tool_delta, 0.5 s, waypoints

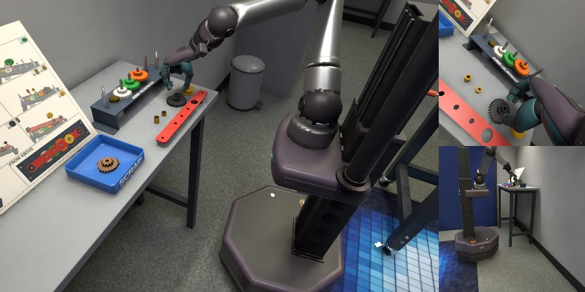R -78 478 766, 0 100 0, -98 0 19, 29, tips 15 26 124, 23 69 125, 6 70 125, -10 40 66, -21 39 59. Base. Camera 1357, 7 68 73, 99 -10 0

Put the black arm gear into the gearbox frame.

R499501523500500488503t500497500i500501500m500500501r500500501l500500500 B500500500
